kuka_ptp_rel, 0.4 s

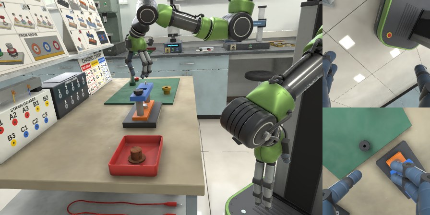R joints 21 6 102 -31 -83 -129, 489 -434 936, 0 0 -100, -27 96 0, 47, tips 0 -33 145, 12 31 146, -12 32 146. L joints -13 27 32 16 -114 25, 418 115 740, -30 7 -95, -94 -19 28, 126, tips 0 75 145, 12 -74 147, -12 -74 147. Torso joints 716. Base. Camera 884 341 1114, -50 -79 -36, -83 55 -5

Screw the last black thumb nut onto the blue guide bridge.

R: PTP_REL {A1 3.96, A2 -0.85, A3 -9.52, A4 0.46, A5 10.52, A6 1.69}
R: GRIP(48.0)
L: PTP_REL {A1 0.02, A2 0.12, A3 -0.25, A4 -0.03, A5 0.10, A6 -0.06}
